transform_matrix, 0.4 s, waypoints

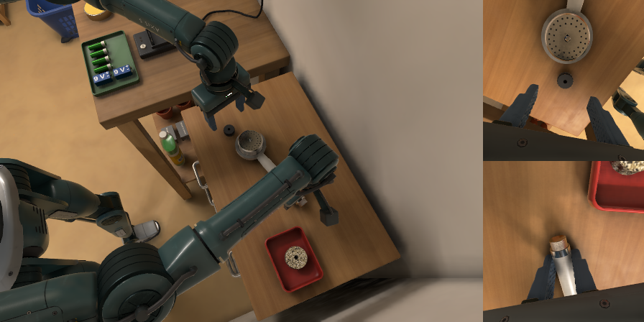R 621 -177 16, 0 2 -100, -96 -28 -1, 23. L 548 39 71, 0 0 -100, -96 -28 0, 68. Base. Camera 472 -304 636, 11 37 -92, 92 -38 -5
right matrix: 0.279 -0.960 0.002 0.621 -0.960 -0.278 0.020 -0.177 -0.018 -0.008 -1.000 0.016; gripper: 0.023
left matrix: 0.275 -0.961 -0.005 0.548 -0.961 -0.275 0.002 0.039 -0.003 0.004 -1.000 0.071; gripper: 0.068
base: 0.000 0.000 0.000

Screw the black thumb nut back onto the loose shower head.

right matrix: 0.278 -0.961 0.002 0.621 -0.960 -0.278 0.022 -0.177 -0.021 -0.008 -1.000 0.016; gripper: 0.000
left matrix: 0.274 -0.962 -0.011 0.545 -0.962 -0.274 0.004 0.043 -0.007 0.009 -1.000 0.062
